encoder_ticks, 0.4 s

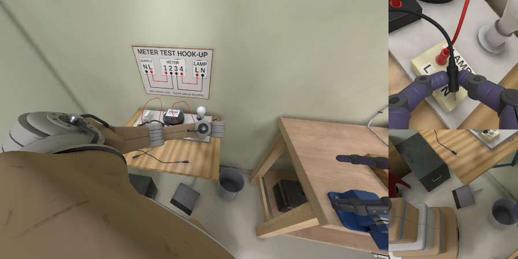R joints 120 47 -103 113 -38 36 -171, 356 -92 399, -6 73 -68, 98 -7 -16, 126, tips 0 -74 146, 0 74 147. L joints 39 26 -51 79 -11 -98 -135, 504 389 95, 32 65 -69, 94 -12 33, 5, tips 0 11 145, 0 -11 145. Torso joints 596. Base. Camera 78 54 647, 52 47 -71, 67 -75 0
3409,2580,873,3338,1613,2459,101,126,0,-74,146,0,74,147,2493,2345,1468,2949,1928,937,516,5,0,11,145,0,-11,145,596,0,0,2048

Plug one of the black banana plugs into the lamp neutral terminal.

3409,2580,872,3339,1613,2459,101,126,0,-74,146,0,74,147,2656,2353,1041,2895,1882,922,648,0,0,-14,132,0,22,125,596,0,0,2048
